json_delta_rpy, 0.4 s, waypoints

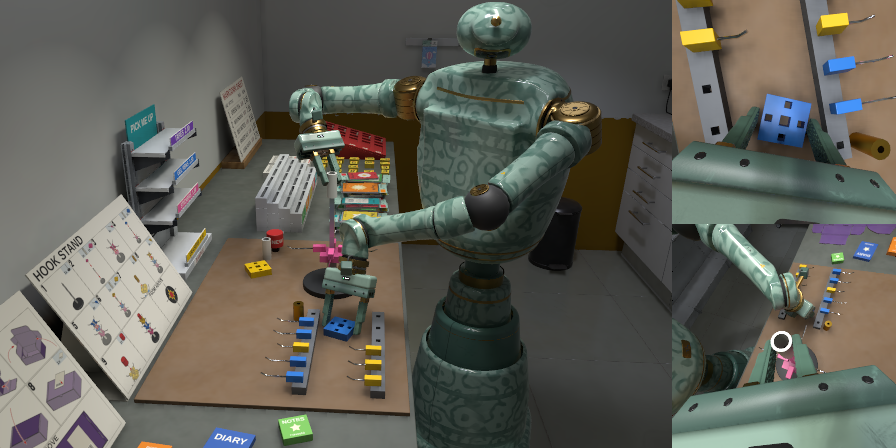R 423 -168 1097, 18 69 -70, 97 -26 0, 24. L 551 17 827, 39 17 -91, 38 -92 0, 67. Base. Camera 1326 878 1549, -61 -69 -38, -75 66 0

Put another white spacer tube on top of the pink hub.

{"right": {"position": {"x": -0.3, "y": -0.2, "z": -87.4}, "grip": 0.00}, "left": {"position": {"x": 0.0, "y": 0.0, "z": 0.1}, "rotation": {"roll": 0.1, "pitch": -0.1, "yaw": 0.0}}}
